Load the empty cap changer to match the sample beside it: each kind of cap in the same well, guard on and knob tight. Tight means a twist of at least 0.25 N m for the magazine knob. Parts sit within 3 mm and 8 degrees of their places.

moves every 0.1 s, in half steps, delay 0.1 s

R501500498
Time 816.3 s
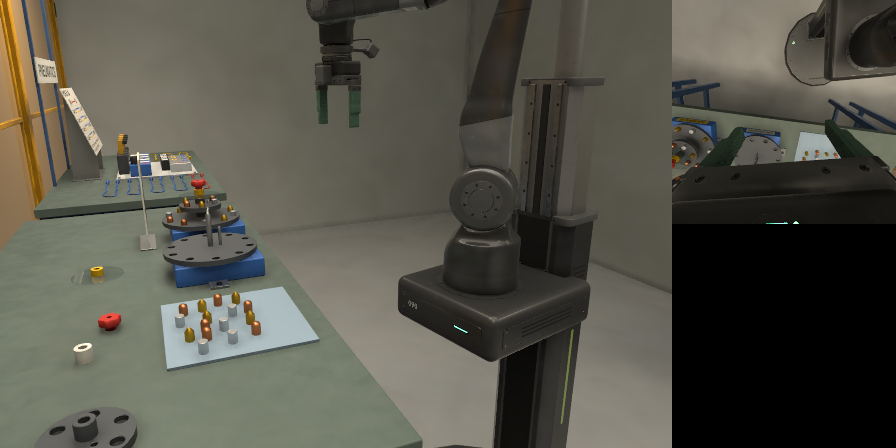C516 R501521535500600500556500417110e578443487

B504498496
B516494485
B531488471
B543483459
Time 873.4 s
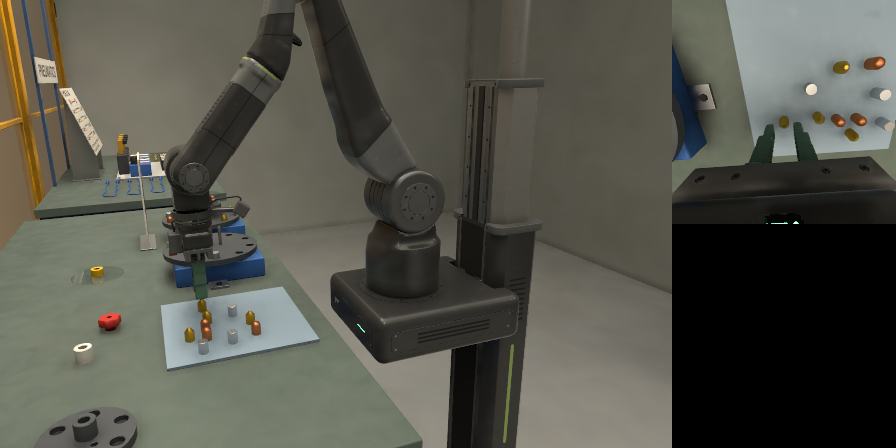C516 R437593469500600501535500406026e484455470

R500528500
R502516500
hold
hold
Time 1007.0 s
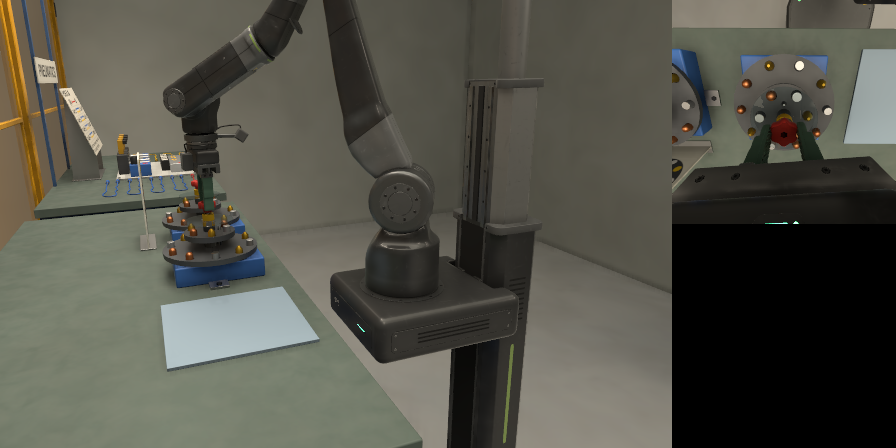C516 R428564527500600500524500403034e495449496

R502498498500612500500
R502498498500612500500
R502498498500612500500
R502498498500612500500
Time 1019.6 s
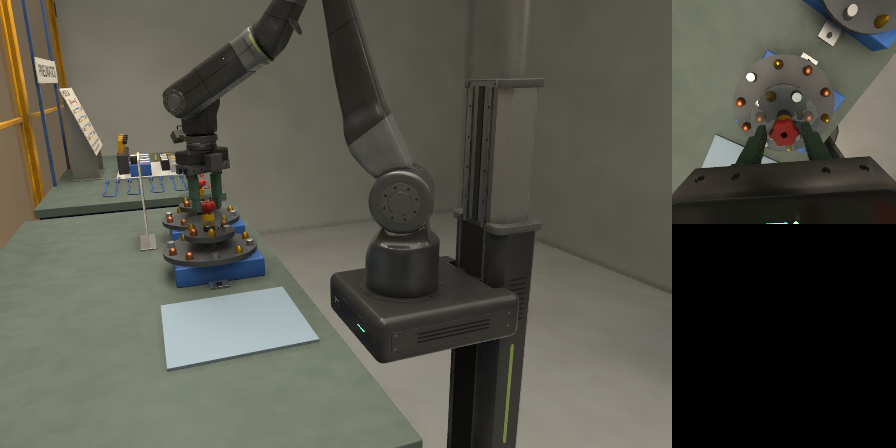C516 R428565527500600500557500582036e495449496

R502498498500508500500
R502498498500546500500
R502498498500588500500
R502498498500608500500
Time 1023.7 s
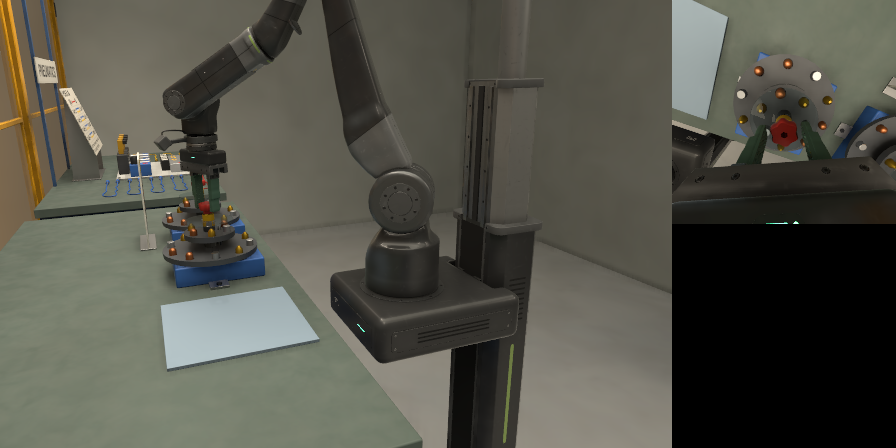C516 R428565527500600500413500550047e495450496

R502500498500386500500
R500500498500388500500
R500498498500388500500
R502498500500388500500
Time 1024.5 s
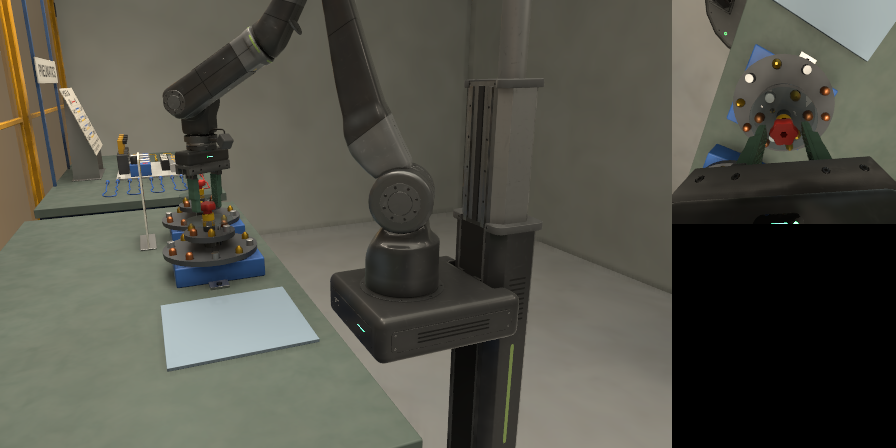C516 R428565527500600500459500409047e495449496

R502500500500388500500
R502498500500388500500
R502498498500388500500
R502498498500388500500
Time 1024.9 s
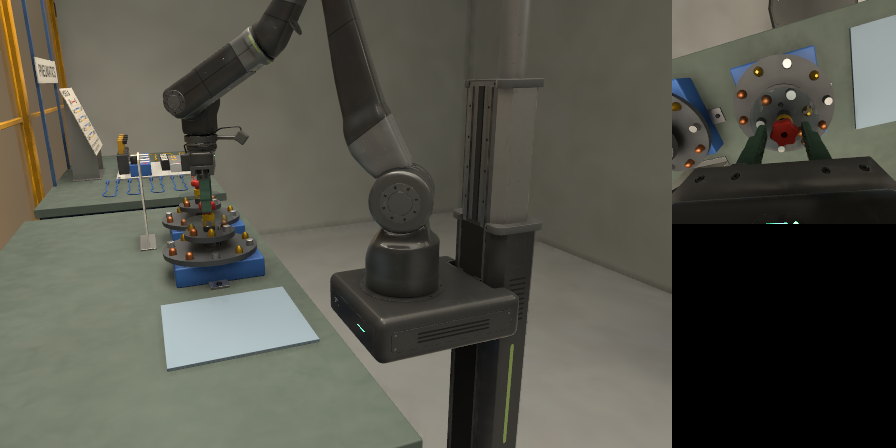C516 R428565527500600500539500408047e495450496

R502500498500386500500
R500500500500386500500
R500498498500388502500
R502498498500388502500
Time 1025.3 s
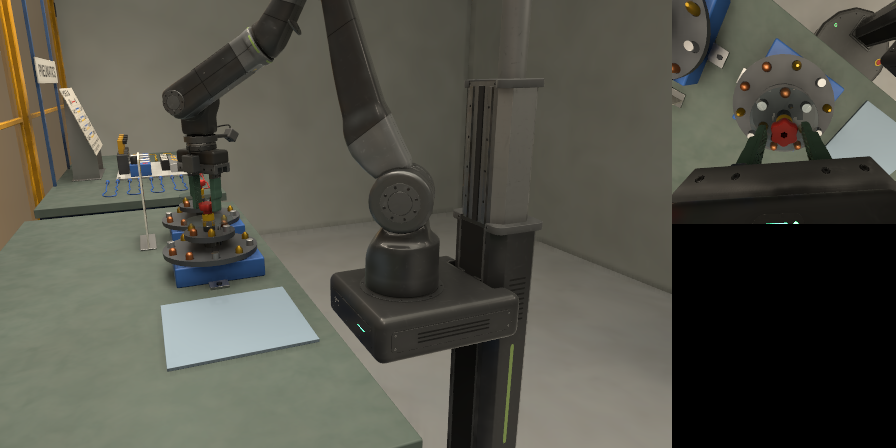C516 R428565527500600499594500467047e494450496

R502498498502396500500
R502500500502434500500
R502500500500474500500
hold
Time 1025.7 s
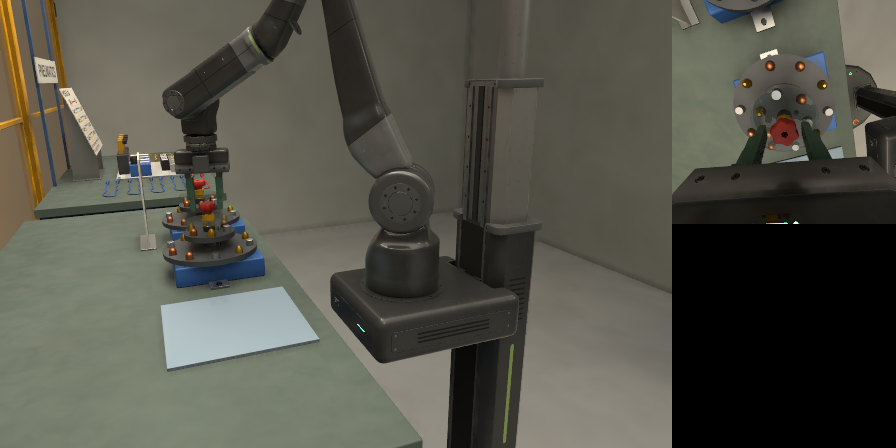C516 R428565527500600500599500517047e494450496

R502498498500500500476
hold
hold
hold
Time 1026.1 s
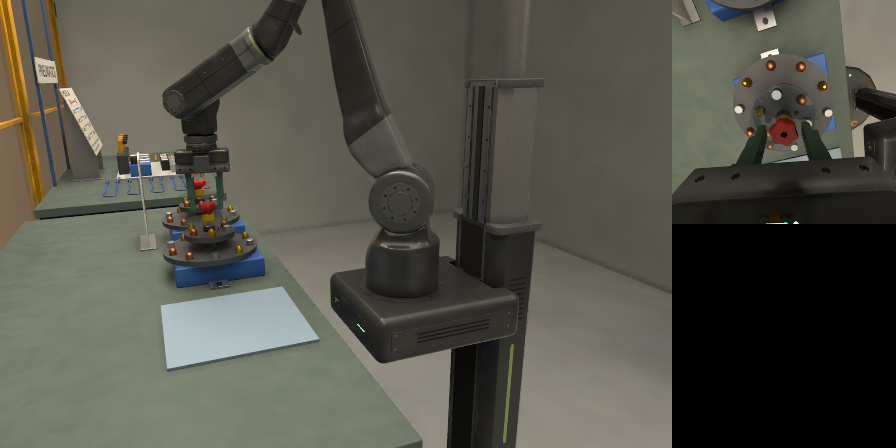C516 R428565527500600500598500517038e494450496

hold
hold
R502498500500508500500
R502498500500546500500
R502498500500588500500
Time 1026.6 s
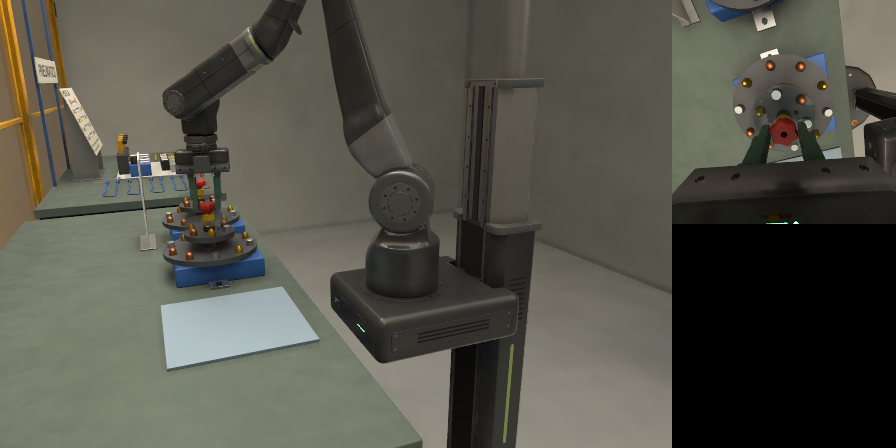C516 R428565527500600500599500511037e494450496

R502498500500610500500
R502498500500612500500
R502498498500612500500
R502498498500612500500
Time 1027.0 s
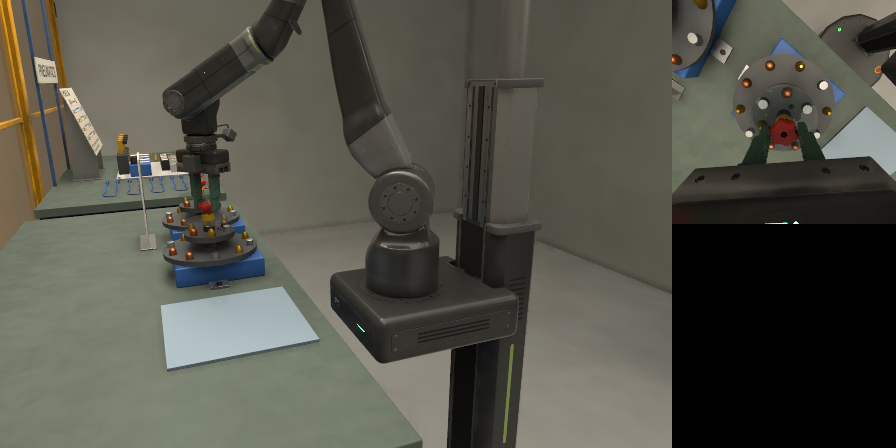C516 R428565527500600500578500438037e494450496

R502498498500612500500
R502498498500612500500
R502498498500614500500
R502498498500614500500
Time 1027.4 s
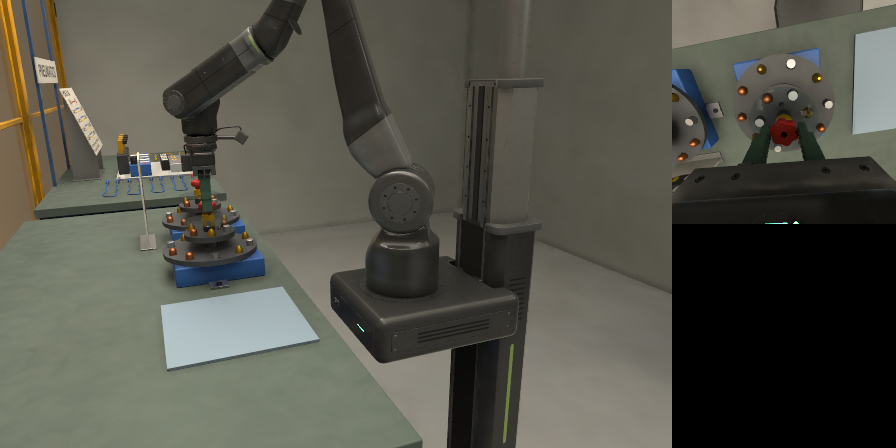C516 R428565527500600500507500400037e494450496

R502498498500612500500
R502498498500612500500
R502498498500612500500
R502498498500612500500
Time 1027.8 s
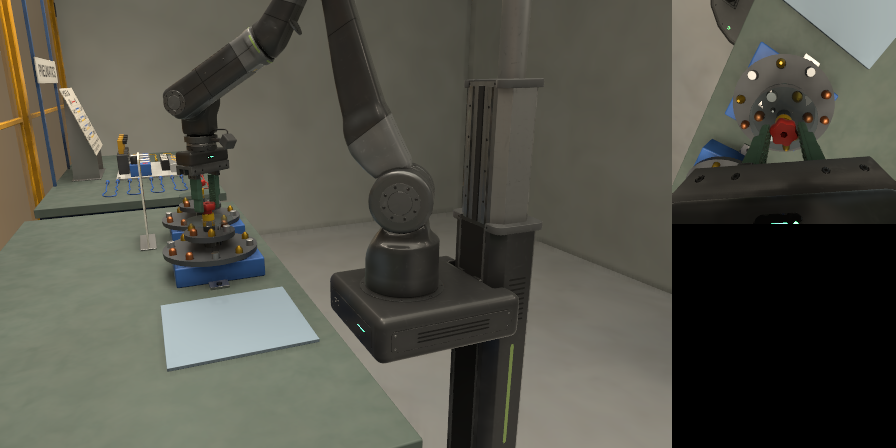C516 R428565527500600500431500428037e494450496

R502498498500614500500
R502498498500614500500
R502498498500612500500
R502498498500612500500
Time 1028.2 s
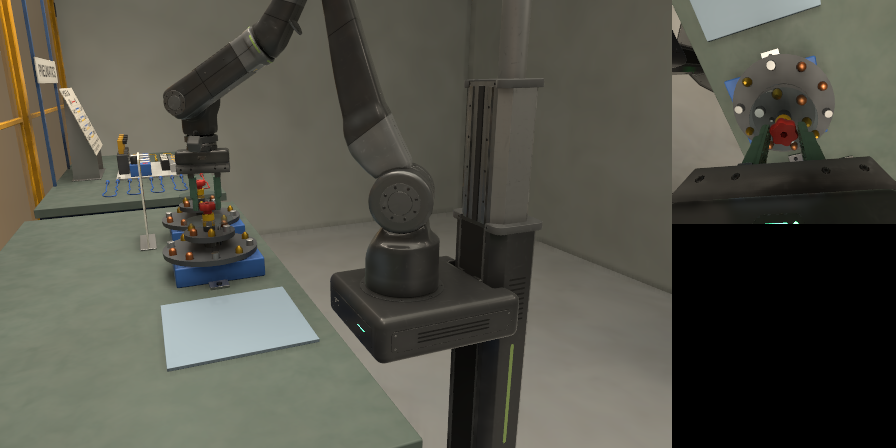C516 R428565527500600500400500502037e495450496

R502498498500612500500
R502498498500610500500
R502498498500592500500
R500498498500568500500
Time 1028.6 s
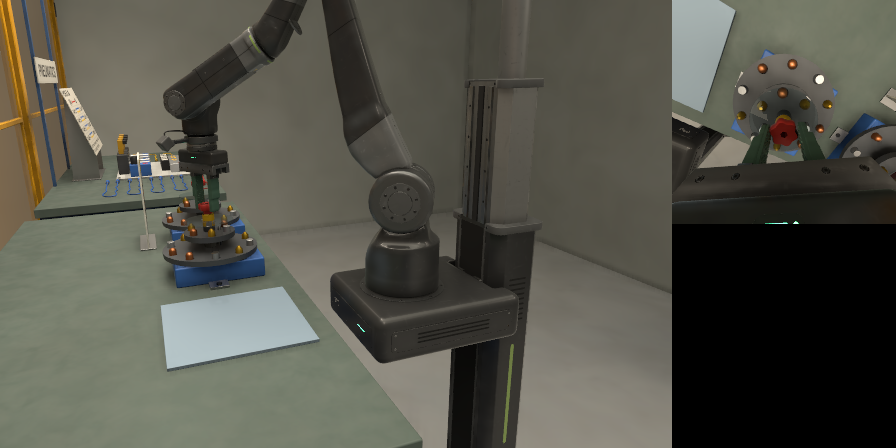C516 R428565527500600500431500573037e494450496

R502498498500538500500
R502498498500516500500
hold
hold
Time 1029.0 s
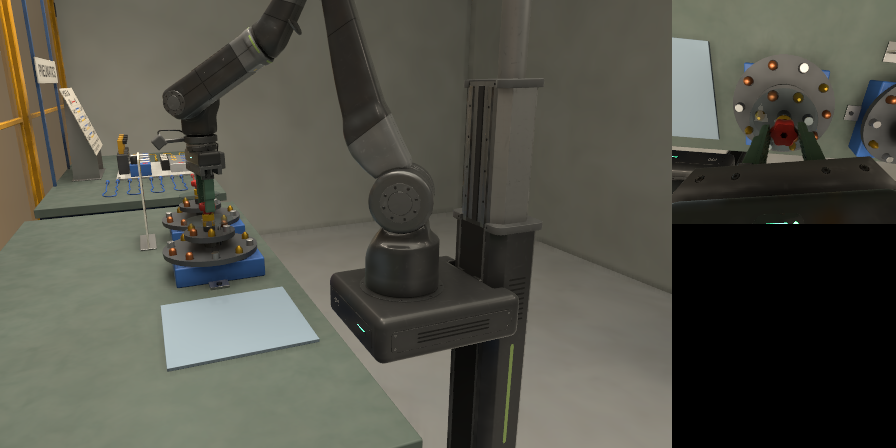C516 R428565527500600500449500586037e494450496

R502498498500502500515
R502498498500502500514
hold
hold
R502496500
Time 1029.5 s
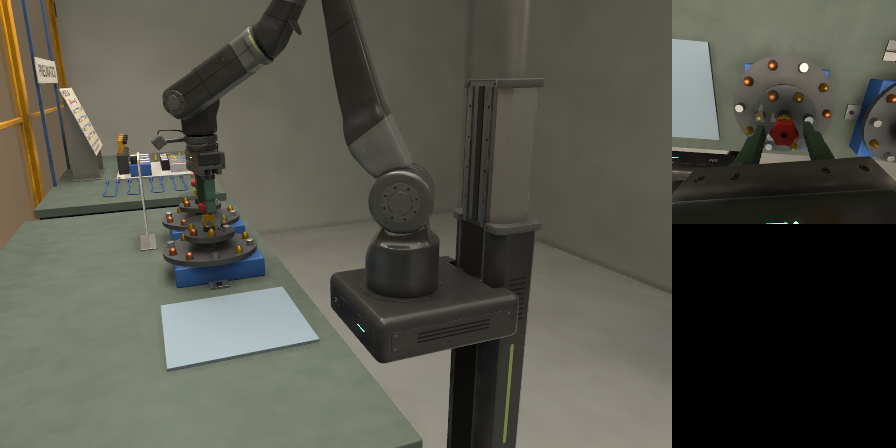C516 R428565527500600500450500587051e494450496

R502482500
R504462498
R512434495
R525410490
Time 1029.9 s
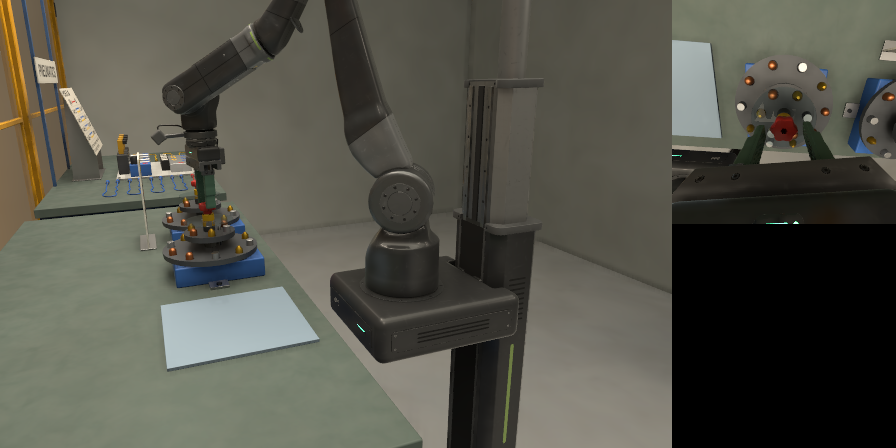C516 R428560527500600500450500587051e500448495

R541404483
R552414480
R545438484
R531460488
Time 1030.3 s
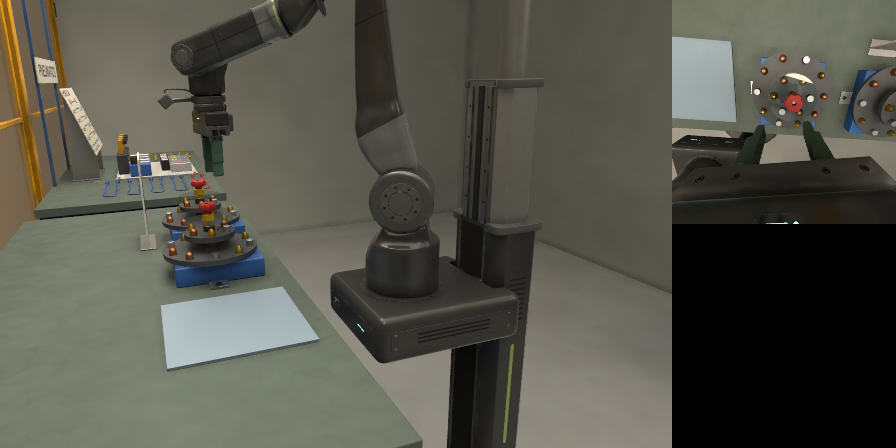C516 R437541523500600500450499587051e517444491

R515482493
R506494496
hold
hold
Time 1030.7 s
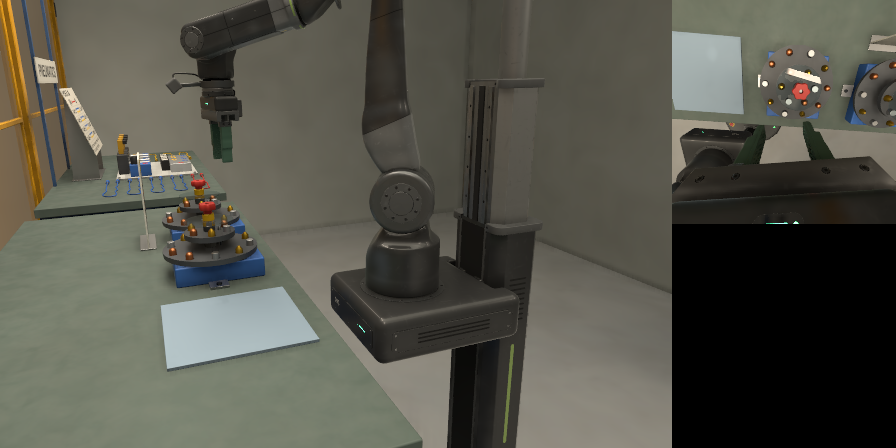C516 R440537522500600500450500587051e519443491

hold
hold
R500500500
hold
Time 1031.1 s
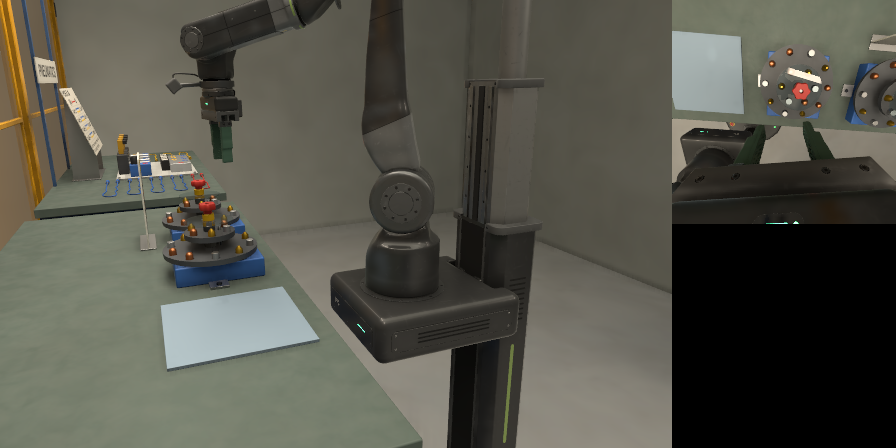C516 R440538522500600500450500587051e519443491

hold
hold
hold
hold
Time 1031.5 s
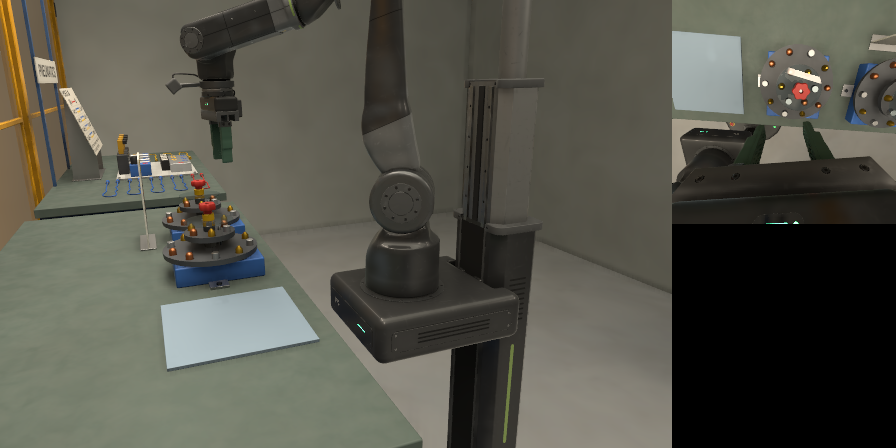C516 R440538522500600500450500587051e519443491

done
